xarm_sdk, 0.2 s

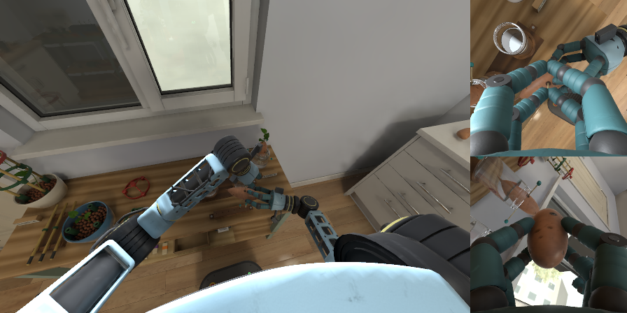R 371 -152 181, 48 88 1, -63 34 70, 27, tips 18 -22 130, 19 21 130, -19 20 130, -19 -20 131. L 390 -147 285, 20 -32 -93, -85 -53 0, 0, tips 19 5 131, 19 -8 131, -19 -6 131, -19 6 131. Base. Camera 126 -22 766, 60 -17 -78, -27 -96 0
right.set_servo_cartesian([371.4, -151.7, 181.4, 88.9, 45.5, 150.4])
right.set_gripper_position(204)
right.move_thumb(18.4, -22.2, 130.5)
right.move_index(18.6, 20.8, 130.4)
right.move_middle(-18.6, 20.2, 130.2)
right.move_ring(-18.6, -20.3, 130.5)
left.set_servo_cartesian([390.4, -147.2, 284.8, 179.8, -22.1, -57.9])
left.set_gripper_position(0)
left.move_thumb(18.5, 4.7, 131.1)
left.move_index(18.6, -7.7, 131.2)
left.move_middle(-18.6, -6.1, 131.1)
left.move_ring(-18.6, 6.1, 131.1)
base.move(0.0, 0.0, 0.0)

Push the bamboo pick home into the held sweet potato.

right.set_servo_cartesian([371.3, -151.8, 181.7, 88.9, 45.5, 150.4])
right.set_gripper_position(87)
right.move_thumb(17.0, -3.1, 123.5)
right.move_index(22.6, -7.2, 116.4)
right.move_middle(-14.6, -5.8, 118.2)
right.move_ring(-14.6, 6.7, 117.5)
left.set_servo_cartesian([389.8, -146.8, 276.2, 179.8, -22.1, -57.9])
left.move_thumb(18.5, 0.9, 129.6)
left.move_index(18.6, -1.1, 128.5)
left.move_middle(-18.6, -1.4, 129.3)
left.move_ring(-18.6, 1.4, 129.3)
